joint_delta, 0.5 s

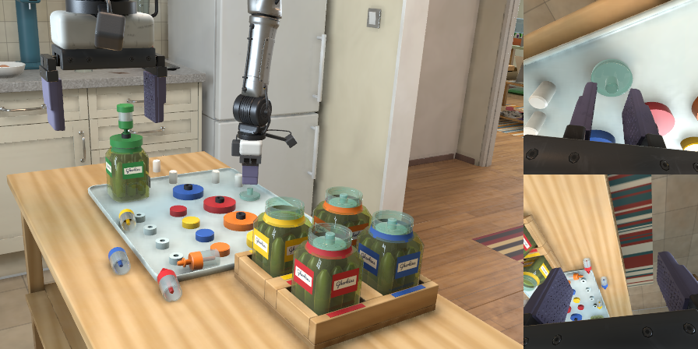R joints 56 11 -70 84 56 -97 65, 518 10 1190, 0 0 -100, 0 -100 0, 94. L joints -43 57 -41 77 4 -11 -59, -78 514 862, 0 0 -100, 87 -50 0, 31. Torso joints 679. Base. Camera 1127 -144 1330, -82 47 -32, 49 87 4

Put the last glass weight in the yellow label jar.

L564467446421514532487479 B500500500
